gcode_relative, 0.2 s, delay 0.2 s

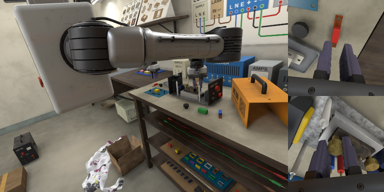R 593 -61 87, 0 0 -100, -74 67 0, 22. L 612 368 71, 0 0 -100, -6 100 0, 17. Base. Camera -65 -604 395, 46 81 -37, 83 -54 -16

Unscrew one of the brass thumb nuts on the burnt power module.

T1 G91 G1 X0.0 Y0.0 Z0.0 A0.0 B0.0 C24.8 S0.0
